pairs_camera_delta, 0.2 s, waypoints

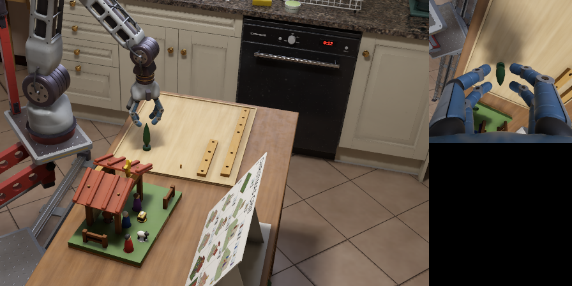R -232 -81 2043, -6 81 58, 95 -14 29, 32, tips 18 -24 147, 18 24 147, -18 24 146, -18 -24 146. Base. Camera 1253, 5 -81 -58

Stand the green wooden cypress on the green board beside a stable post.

position x=-2 y=+24 z=+17 grip=+1 index index_x=+0 index_y=+0 index_z=+0 middle middle_x=+0 middle_y=+0 middle_z=+0 ring ring_x=+0 ring_y=+0 ring_z=+0 | base forward=+0 left=+0 turn_left=+0.0
